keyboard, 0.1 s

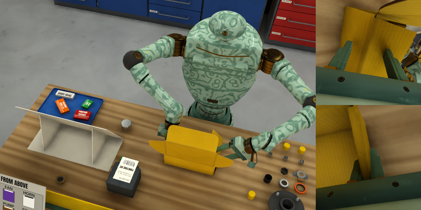R 63 1333 911, -12 91 -39, -96 -2 27, 9. L 299 1262 840, -77 63 12, -62 -78 12, 61. Base. Camera 1359, 1 75 67, 100 -1 0

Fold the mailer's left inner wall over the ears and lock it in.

R> x2 L> a5 f2 w1 k1 e1 l2 x5
